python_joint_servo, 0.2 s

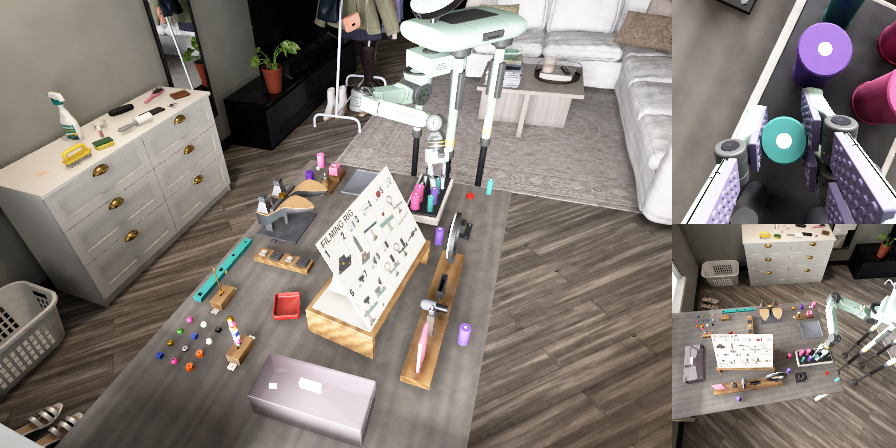R joints -8 101 -90 114 -103 71 60, 456 506 96, 18 41 -90, 91 -41 0, 23. Torso joints 611. Base. Camera 1404 1653 1063, -31 -72 -62, -90 44 -6
arm.servo_j([-0.134, 1.762, -1.570, 1.997, -1.792, 1.245, 1.055])
arm.gripper.move(0.023)
torso.move(0.611)
base.move(0.000, 0.000, 0.000)

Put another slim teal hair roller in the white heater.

arm.servo_j([-0.136, 1.748, -1.591, 1.999, -1.815, 1.233, 1.064])
arm.gripper.move(0.013)
